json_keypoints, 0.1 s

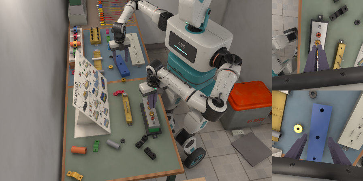R 296 -382 54, 0 0 -100, -97 24 0, 66. L 407 104 144, -1 0 -100, 98 -18 -1, 5. Base. Camera 933 717 1110, -39 -56 -73, -82 57 0
{"right": {"points": [296.8, -382.0, 173.6, 338.0, -392.0, 53.4, 254.7, -371.8, 53.7]}, "left": {"points": [407.9, 103.7, 263.7, 419.4, 101.7, 143.7, 395.1, 106.1, 143.8]}, "base": [0.0, 0.0, 0.000]}

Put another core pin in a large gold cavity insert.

{"right": {"points": [296.9, -382.0, 173.6, 338.0, -392.0, 53.4, 254.8, -371.8, 53.7]}, "left": {"points": [406.9, 104.2, 240.7, 417.0, 102.2, 120.8, 397.3, 105.8, 120.7]}, "base": [0.1, -0.1, 0.000]}
